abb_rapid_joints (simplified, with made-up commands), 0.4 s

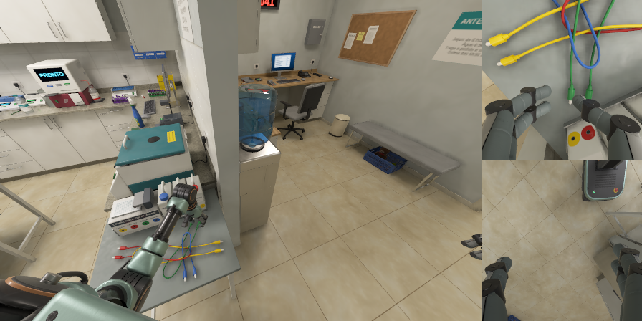R joints 15 93 108 -82 103 109, 394 -489 1302, 0 0 -100, 0 100 0, 126, tips 0 -75 146, 12 74 147, -12 74 147. L joints 8 16 91 16 -97 -88, 472 334 921, 4 0 -100, -4 100 0, 27, tips 0 23 146, 12 -21 146, -12 -21 146. Torso joints 883. Base. Head 15 40. Camera 134 20 1655, 74 20 -64, 26 -97 0
T_ROB_R: MoveAbsJ [15.3,93.5,108.3,-81.8,103.5,108.8], v10, fine, tool0;
T_ROB_R: g_MoveTo 126.1;
T_ROB_R: Set_thumb [0.0,-74.9,145.6];
T_ROB_R: Set_index [11.5,73.6,146.7];
T_ROB_R: Set_middle [-11.5,73.6,146.7];
T_ROB_L: MoveAbsJ [8.4,16.4,90.9,16.5,-96.8,-87.7], v10, fine, tool0;
T_ROB_L: g_MoveTo 26.9;
T_ROB_L: Set_thumb [0.0,22.6,145.8];
T_ROB_L: Set_index [11.5,-21.3,146.3];
T_ROB_L: Set_middle [-11.5,-21.3,146.3];
Set_torso [883.2];
Set_base [0.0,0.0,0.0];
Set_head [15.1,39.9];

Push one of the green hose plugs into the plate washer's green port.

T_ROB_R: MoveAbsJ [17.4,90.9,108.3,-83.5,106.2,109.1], v30, fine, tool0;
T_ROB_L: MoveAbsJ [13.3,17.5,82.3,17.2,-93.2,-90.3], v100, fine, tool0;
T_ROB_L: g_MoveTo 27.3;
T_ROB_L: Set_thumb [0.0,22.5,145.8];
T_ROB_L: Set_index [11.5,-22.0,146.8];
T_ROB_L: Set_middle [-11.5,-22.0,146.8];
Set_base [-0.2,0.1,0.0];
